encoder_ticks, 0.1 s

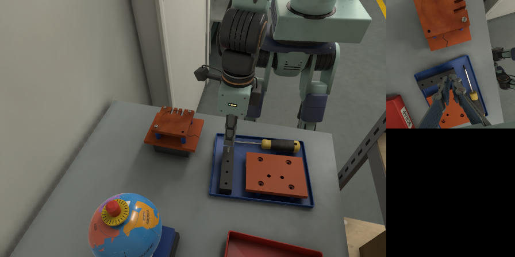R joints 35 41 11 101 -12 39 79, 485 -224 91, 1 -1 -100, -99 10 -1, 7. Torso joints 396. Base. Camera 902 -241 589, -65 -12 -75, -14 99 -3
2443,2514,2177,3197,1911,2488,2949,7,396,0,0,2048

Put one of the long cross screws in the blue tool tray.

2440,2522,2174,3199,1910,2477,2951,0,396,0,0,2048
